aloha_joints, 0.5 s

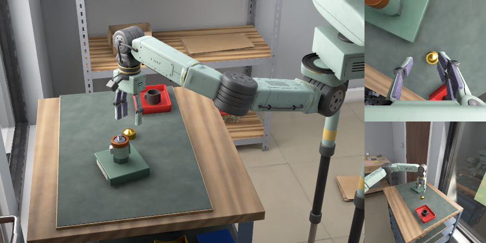R joints -31 108 85 82 77 98 -92, 789 -106 105, 5 5 -100, 64 -77 0, 58. Torso joints 618. Camera 908 1345 985, -16 -83 -53, -98 19 0
[-0.544, 1.889, 1.476, 1.436, 1.337, 1.708, -1.614, 0.49, 0.618]

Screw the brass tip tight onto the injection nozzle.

[-0.479, 1.842, 1.526, 1.377, 1.310, 1.666, -1.724, 0.49, 0.618]
